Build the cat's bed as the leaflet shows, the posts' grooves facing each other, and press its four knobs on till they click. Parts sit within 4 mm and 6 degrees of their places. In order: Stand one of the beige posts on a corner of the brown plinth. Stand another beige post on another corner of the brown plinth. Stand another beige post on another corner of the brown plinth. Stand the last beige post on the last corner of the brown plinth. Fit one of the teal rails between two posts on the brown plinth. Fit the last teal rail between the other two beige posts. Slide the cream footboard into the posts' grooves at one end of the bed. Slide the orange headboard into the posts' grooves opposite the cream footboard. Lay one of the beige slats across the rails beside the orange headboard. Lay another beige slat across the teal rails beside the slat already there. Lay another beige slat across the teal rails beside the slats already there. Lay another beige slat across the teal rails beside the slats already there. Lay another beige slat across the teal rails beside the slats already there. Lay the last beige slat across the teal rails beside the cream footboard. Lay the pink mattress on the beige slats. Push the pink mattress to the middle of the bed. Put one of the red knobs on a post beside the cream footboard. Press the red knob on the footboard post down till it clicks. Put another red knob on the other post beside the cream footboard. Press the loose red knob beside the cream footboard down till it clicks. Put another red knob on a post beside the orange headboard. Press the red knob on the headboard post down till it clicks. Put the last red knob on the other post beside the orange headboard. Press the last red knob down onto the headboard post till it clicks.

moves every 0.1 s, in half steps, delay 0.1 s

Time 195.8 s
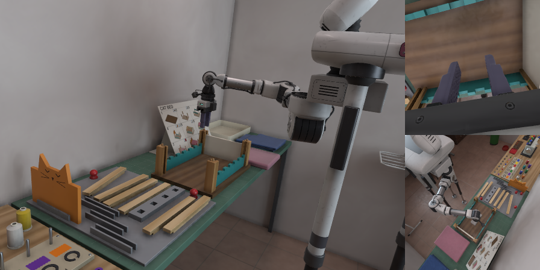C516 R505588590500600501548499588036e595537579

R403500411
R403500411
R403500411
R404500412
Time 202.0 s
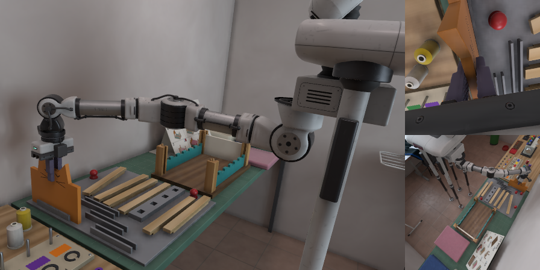C516 R393608461499600501548500588012e483550475

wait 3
R500476500
R501448502
R508420508
R522406517
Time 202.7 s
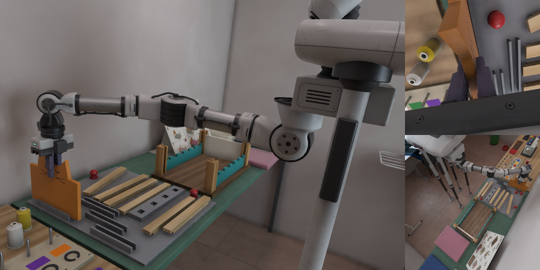C516 R393601462499600500548500588012e484545475

R543406536496500502500
R567418554494500502500
R583434567494502502500
R591448570494500502500
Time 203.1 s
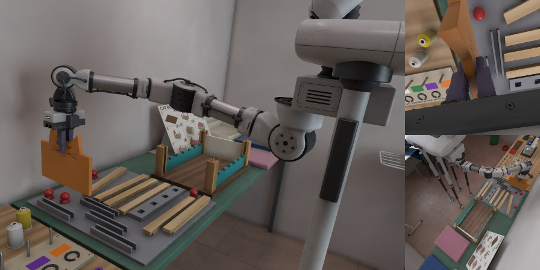C516 R405583471497600499548503588012e496535495

R596460572492500501500
R597468574492500501500
R596472577493500503500
R597472574493500503500
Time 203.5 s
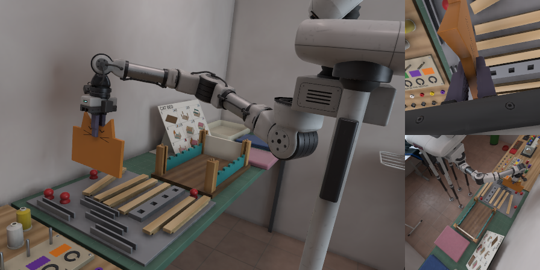C516 R428574489495600493548508587012e517531514

R597472576493500503500
R597472576493500503500
R596474577494500502500
R597474576494500502500
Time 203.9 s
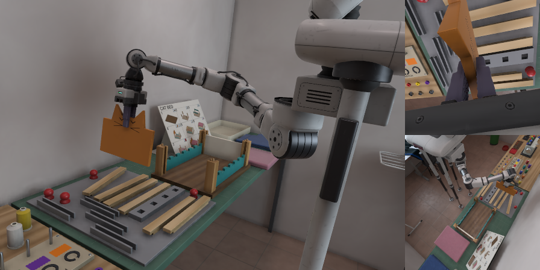C516 R446569503493599489548513587012e540530526

R597474576493500503500e599512528
R597472576493500503500
R596474577493500503500
R596476577493500503500
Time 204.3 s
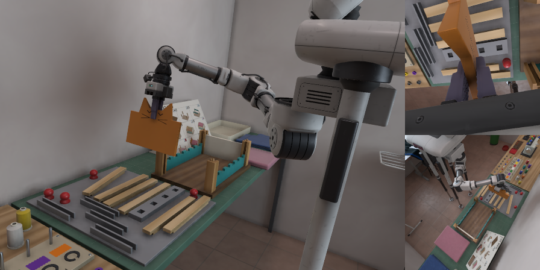C516 R467564520491598485547518586012e562532531

R597482576494500502500e594488497
R595490575494500502500e590488492
R588510569494500502500e576508494
R575530559494500502500
